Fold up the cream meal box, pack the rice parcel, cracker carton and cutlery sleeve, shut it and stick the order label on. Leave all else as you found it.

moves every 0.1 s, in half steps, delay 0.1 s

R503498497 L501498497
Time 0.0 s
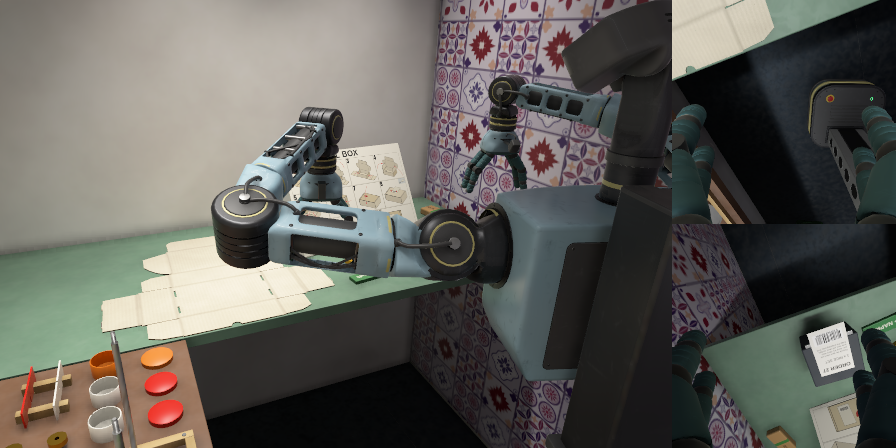C522 R601585528500600500400500494112t519434631i519566631m481566631r481434631e655542474 L498597477500600500600500506112t519566631i519434631m481434631r481566631e474564408

R503494497 L503494497
R503480497e496484501 L503480497e501480502
R501464497e496466501 L503462497e501462502
R501446497e496450499 L501446497e501446502
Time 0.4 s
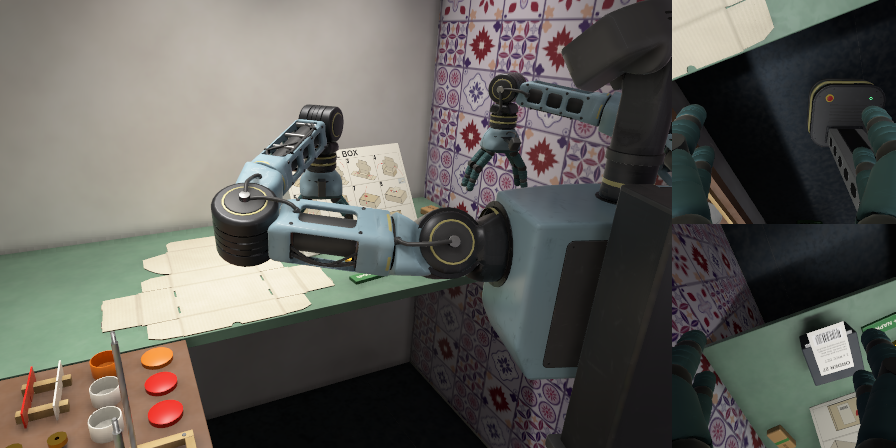C522 R601581528500600500400500494112t519434631i519566631m481566631r481434631e655539474 L499593477500600500600500506112t519566631i519434631m481434631r481566631e474561408

R503438497e493446498 L501438497e501440504
R503438497e493448498 L502438499e501442504
R503444497e494450500 L502442499e501444504
R504450499e496452501 L504448499e501448502
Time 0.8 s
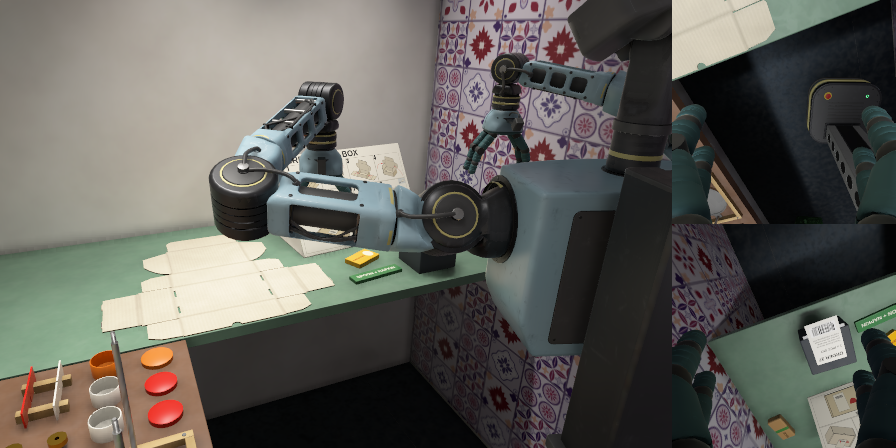C522 R601570527500600500400500494112t519434631i519566631m481566631r481434631e655529474 L498583477500600500600500506112t519566631i519434631m481434631r481566631e474551408

R504458499e499454503 L503458497e500450500
R503474497e501468502 L503474497e499464498
hold
hold
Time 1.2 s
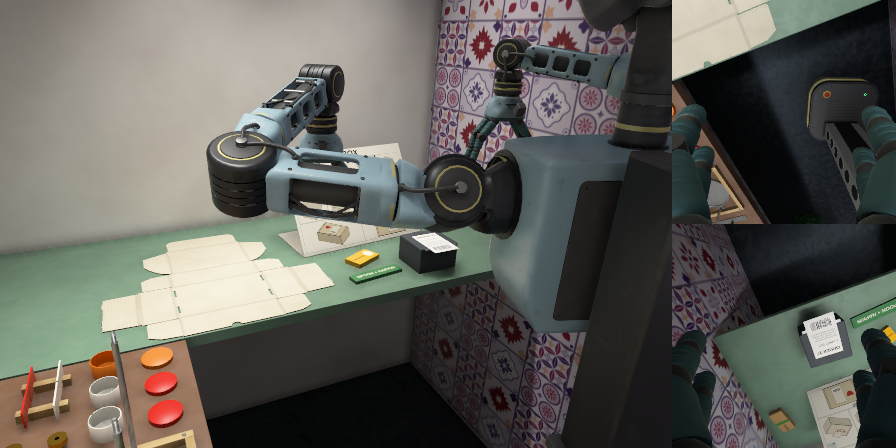C522 R601565527500600500400500494112t519434631i519566631m481566631r481434631e655523474 L499577477500600500600500506112t519566631i519434631m481434631r481566631e474545408

hold
hold
hold
hold
B502502502
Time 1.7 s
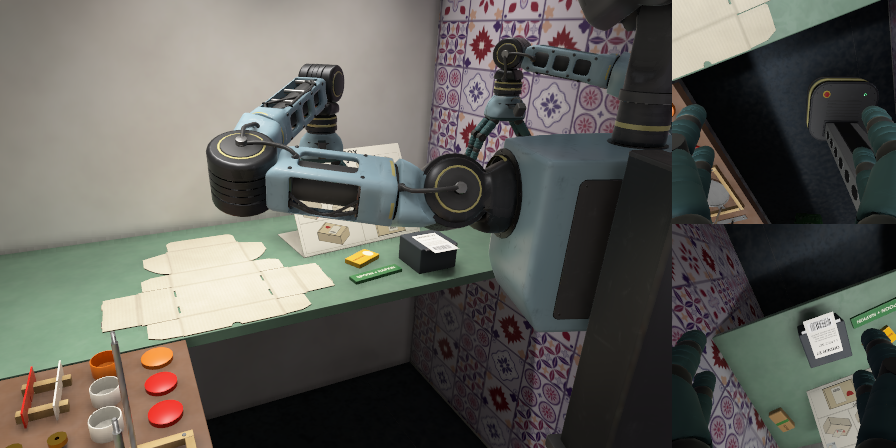C522 R601565528500600500400500494112t519434631i519566631m481566631r481434631e655523474 L499577477500600500600500506112t519566631i519434631m481434631r481566631e474545408

B507508507
B514516514
L494502502 B520524520
B526531526
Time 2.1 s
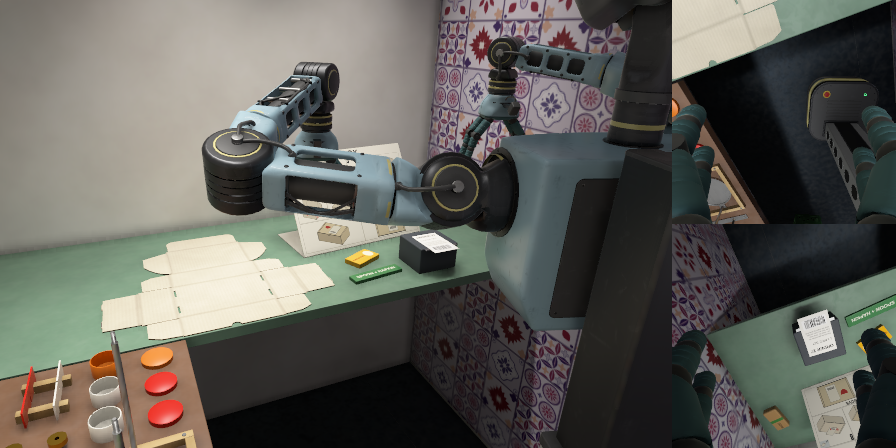C522 R593565531500600500400500491112t519434631i519566631m481566631r481434631e645523481 L492577477500600500600500509112t519566631i519434631m481434631r481566631e467544408

B531537532
B535542536
B538547539
B540550542
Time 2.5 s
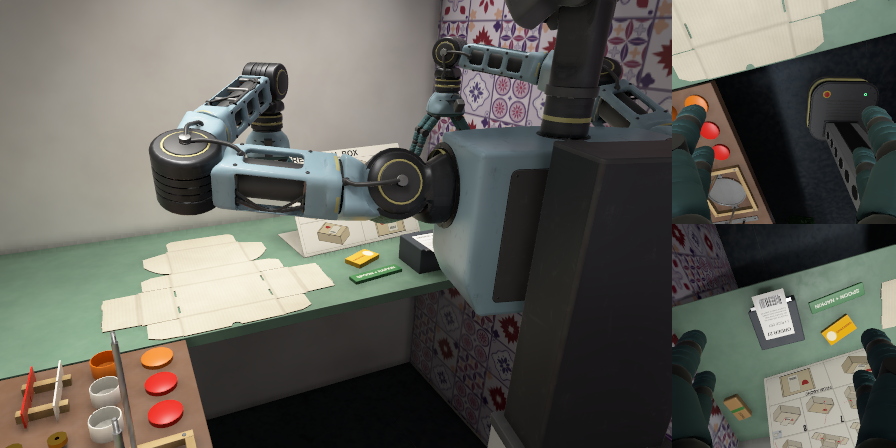C522 R560565542500600500402500481112t519434631i519566631m481566631r481434631e616523499 L465577479500600500598500519112t519566631i519434631m481434631r481566631e447545407

B541552544
B542553545
B543553544
R503498497 B541551543
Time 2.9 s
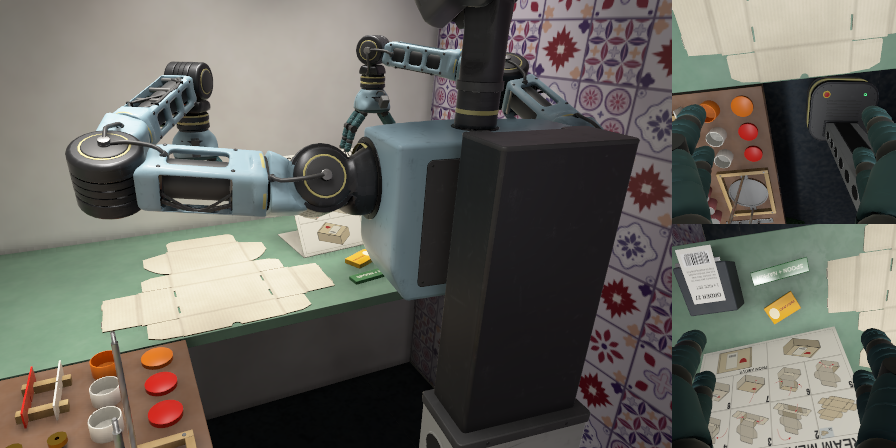C522 R516565551500600500405500468112t519434631i519566631m481566631r481434631e577523516 L430577476500600500595500532112t519566631i519434631m481434631r481566631e422545402

B539547540
B536543537
B532539533
B527533528
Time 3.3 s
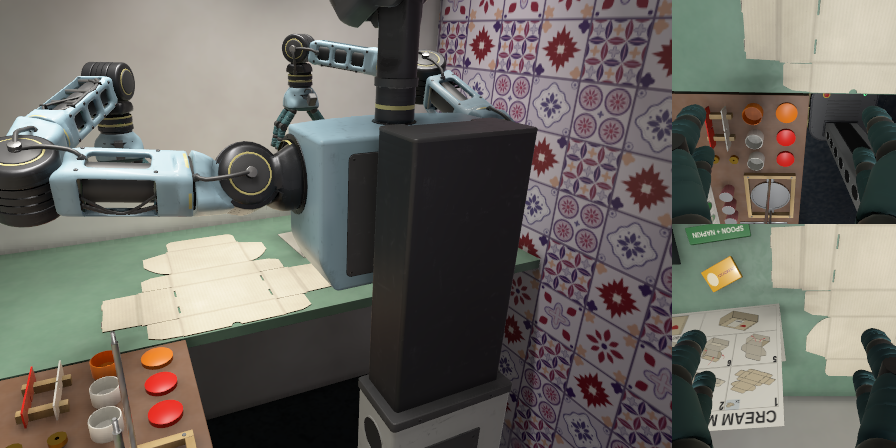C522 R475565554500600500410500457112t519434631i519566631m481566631r481434631e543523526 L399577469500600500590500543112t519566631i519434631m481434631r481566631e401545395

B521526522
B515518516
B509511510
hold
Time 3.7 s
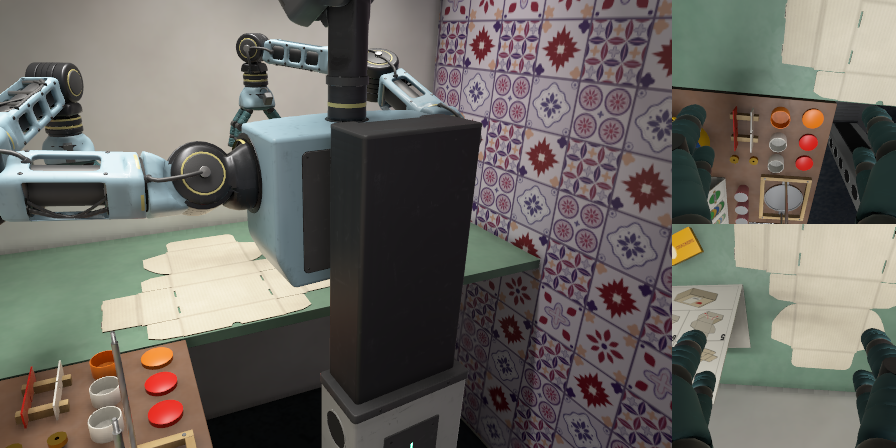C522 R454565554501600500413500451112t519434631i519566631m481566631r481434631e527522529 L384578464501600500587500548112t519566631i519434631m481434631r481566631e392545391

hold
hold
hold
hold
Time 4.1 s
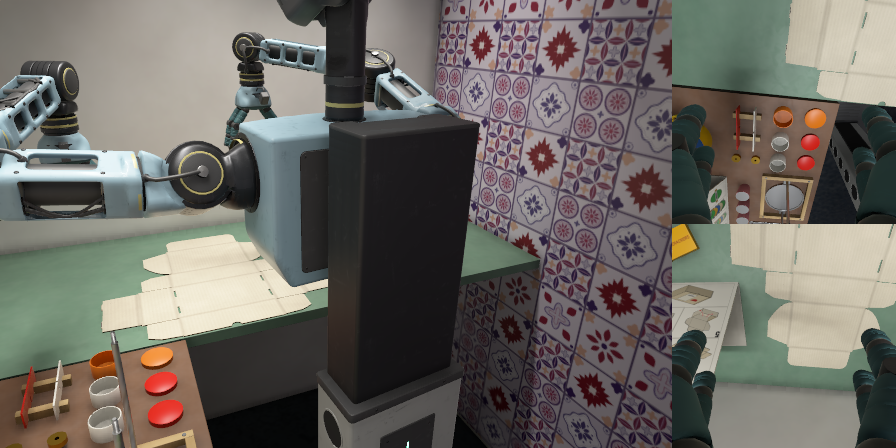C522 R455565554500600500413500451112t519434631i519566631m481566631r481434631e526523529 L384577464500600500587500549112t519566631i519434631m481434631r481566631e392545391

hold
hold
hold
hold
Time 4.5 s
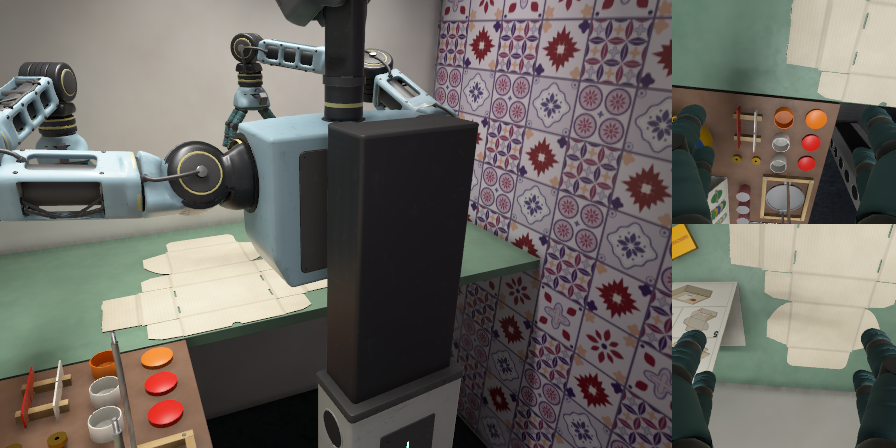C522 R454565554500600500413500451112t519434631i519566631m481566631r481434631e526523529 L384577464500600500587500549112t519566631i519434631m481434631r481566631e392545391

hold
hold
hold
R501502497499500503500
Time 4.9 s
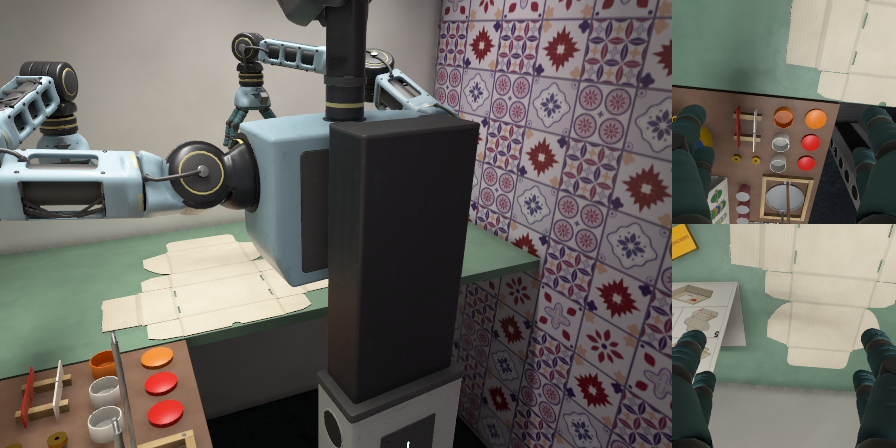C522 R454565554500600500413500451112t519434631i519566631m481566631r481434631e526523529 L384577464500600500587500549112t519566631i519434631m481434631r481566631e392545391

R494510487494498506500
R480526473486494513500
R461542454475492521500e499522509
R445556432464490531500e501530515
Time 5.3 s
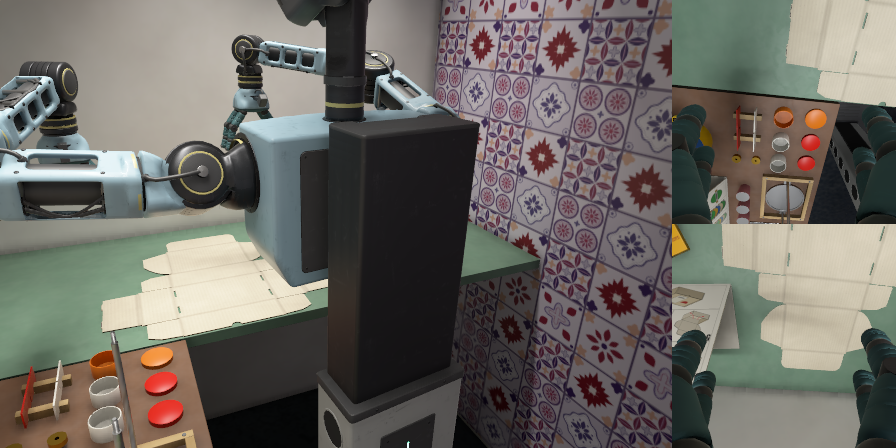C522 R451568551495600494414493450112t519434631i519566631m481566631r481434631e526525530 L384577464500600500587500549112t519566631i519434631m481434631r481566631e392545391

R431560409452492539500e504540518
R422558389438498548500e508554525
R415548375428508554500e513560525
R414532371416520558500e518572528
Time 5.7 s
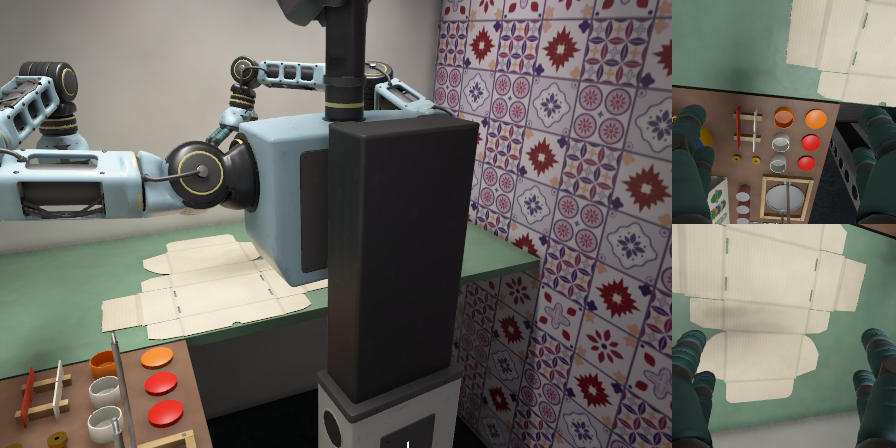C522 R437579533472589464422457454112t519434631i519566631m481566631r481434631e527533534 L384577464500600500587500549112t519566631i519434631m481434631r481566631e392545391

R417516378407536555500e524584528
R422504402400554547500e530590526
R431506435393572534500e535594522
R446526472393586515500e539600516
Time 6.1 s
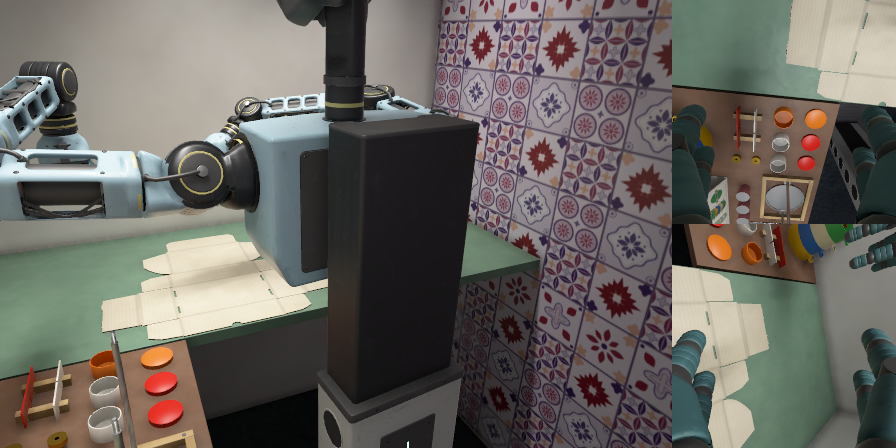C522 R421581512437545437437423508112t519434631i519566631m481566631r481434631e532547538 L384577464500600500587500549112t519566631i519434631m481434631r481566631e392545391

R463558502396596491500e541604509
R481588513408596470500e532592502
R496600499428588455500e518566496
R506594475454574444500e495538491
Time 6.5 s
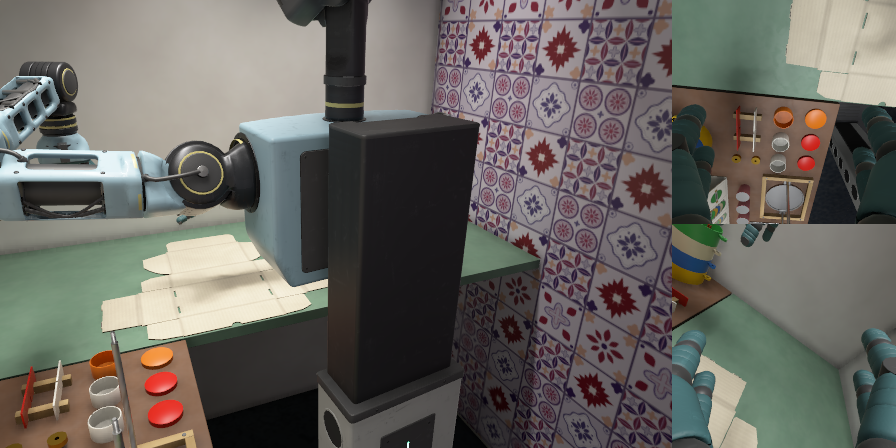C522 R413591512408518465460454579112t519434631i519566631m481566631r481434631e537562539 L384577464500600500587500549112t519566631i519434631m481434631r481566631e392545391

R518578454474558437500e477514489
R540572436491544429500e464496487
R567568424500534426500e459488486
R594564422508524423500e459484486
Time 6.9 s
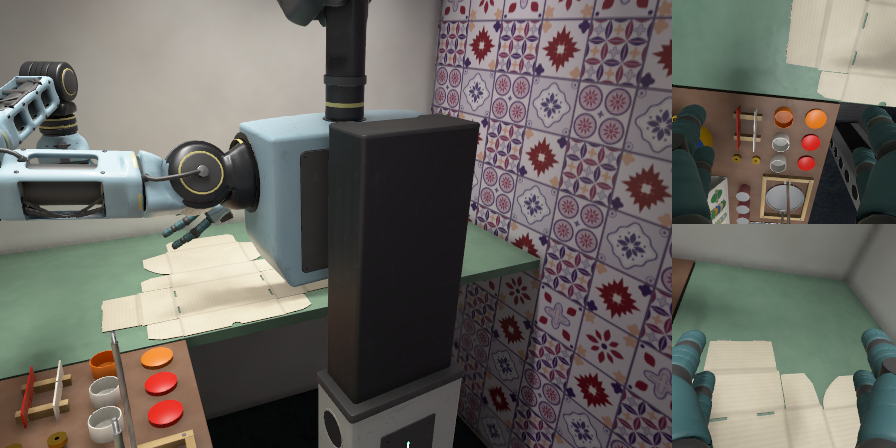C522 R416606505414550492480480596112t519434631i519566631m481566631r481434631e533564537 L384577464500600500587500549112t519566631i519434631m481434631r481566631e392545391

R616558425514516422500e461484486
R629548433518508422500e461484484
R637534443523502425500e463488483
R635520456526498432500e468488486
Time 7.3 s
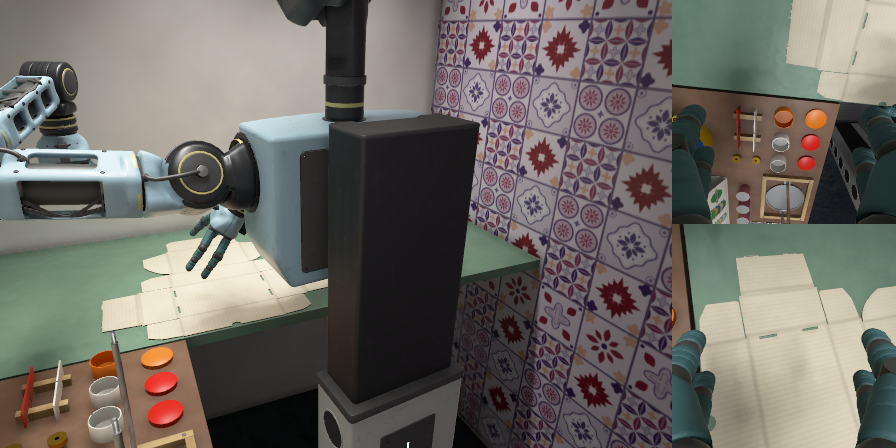C522 R437617492445583505480481596112t519434631i519566631m481566631r481434631e527562535 L384577464500600500587500549112t519566631i519434631m481434631r481566631e392545391

R626508468526494439500e473488488
R613498479524492445500e475490487
R595492487521492455500e477492487
R573490492518494464500e482494491
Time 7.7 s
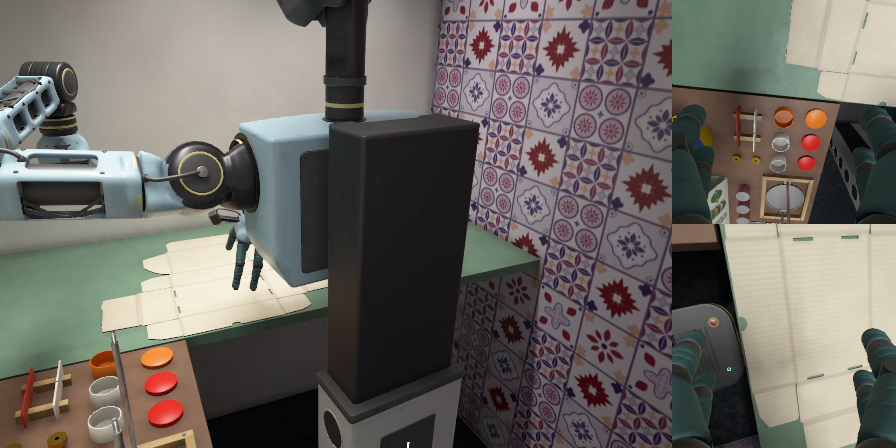C522 R461618486479596518468476591112t519434631i519566631m481566631r481434631e524560533 L384577464500600500587500549112t519566631i519434631m481434631r481566631e392545391

R551492495513496475500e484496491
R531494498508498485500e489498493
R515498499504498492500
R506498500
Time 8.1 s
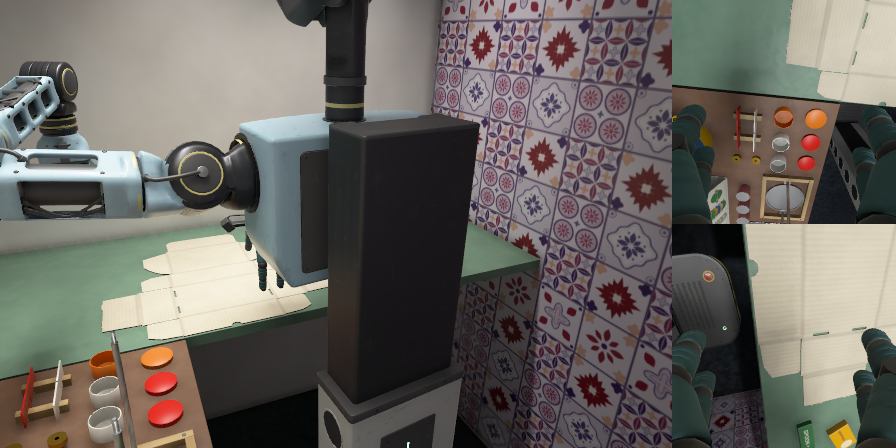C522 R468617486489597523463475589112t519434631i519566631m481566631r481434631e522560533 L384577464500600500587500549112t519566631i519434631m481434631r481566631e392545391

hold
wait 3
R504500499
R506498498
hold
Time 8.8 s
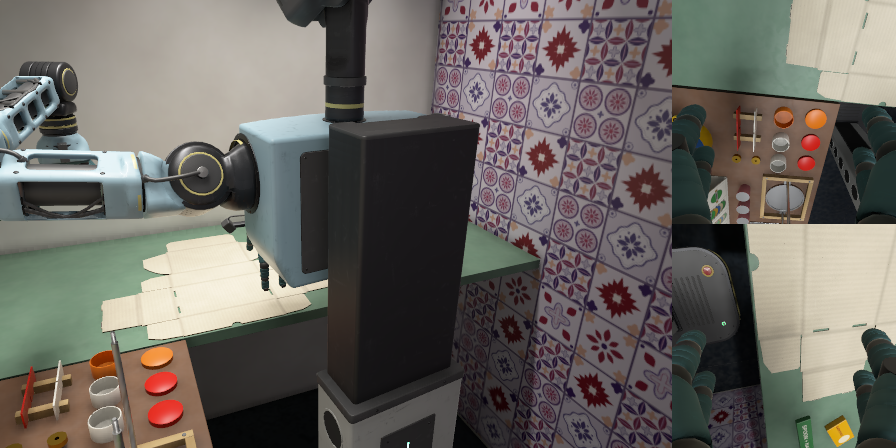C522 R468617486490597524463474589112t519434631i519566631m481566631r481434631e522560532 L384577464500600500587500549112t519566631i519434631m481434631r481566631e392545391

hold
hold
R502500499
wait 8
R481532487t500510500i500491500m500491500r500510500 L499500504499524503500t500490500i500510500m500510500r500490500
R458564476t500512500i500488500m500488500r500512500 L494500513497546505500t500488500i500512500m500512500r500488500
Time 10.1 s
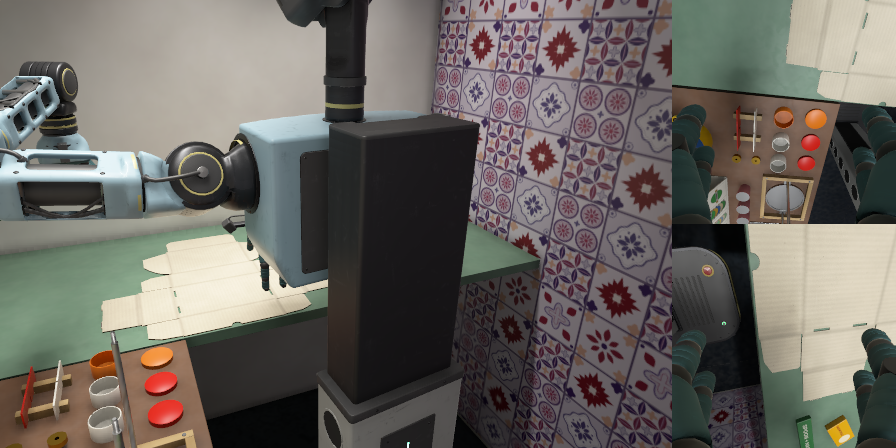C522 R468618486490597524463474589112t519434631i519566631m481566631r481434631e521560532 L384577464500600500588500548112t519566631i519434631m481434631r481566631e392544391

R442586467t500511500i500489500m500489500r500511500 L487502519496564506500t500489500i500511500m500511500r500489500e493484522
R439588464501498502500t500511500i500489500m500489500r500511500 L487506523494568506500t500489500i500511500m500511500r500489500
R444588464t500511499i500489500m500489500r500511500 L487508525494570506500t500498500i500501500m500501500r500499500
R449584469t500511494i500489496m500489496r500511496 L488508527494570506500t500490500i500515501m500515501r500485501
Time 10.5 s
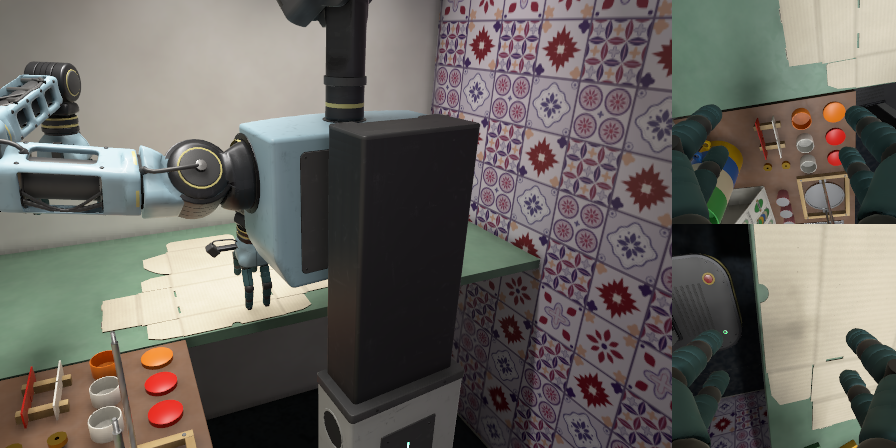C522 R458633480491597524462475589085t519450631i519551632m481551632r481449632e512568522 L381578467496600497599504511085t519550631i519448631m481448631r481551631e390541396

R466574482t500512486i500489490m500489490r500511490 L491508529493570504500t500496500i500503500m500504500r500497500
R484560495t500515483i500485484m500485484r500515484 L493510530492570503500i500502499r500498499
R497538503t500513486i500485484m500485484r500514484 L494510534492570503500t500494500i500507500m500507500r500493500
Rt500510490i500489487m500489487r500511487e499500498 L494512534492570503500t500482498i500527497m500527497r500473497
